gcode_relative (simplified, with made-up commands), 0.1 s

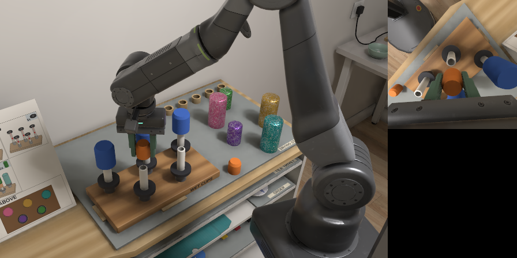R 347 354 175, 0 0 -100, 34 94 0, 36. Base. Camera -401 497 839, 74 -27 -62, -32 -95 3

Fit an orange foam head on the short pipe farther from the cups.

G91 G1 X-1.3 Y0.5 Z0.1 A0.0 B0.0 C0.0 S36.1
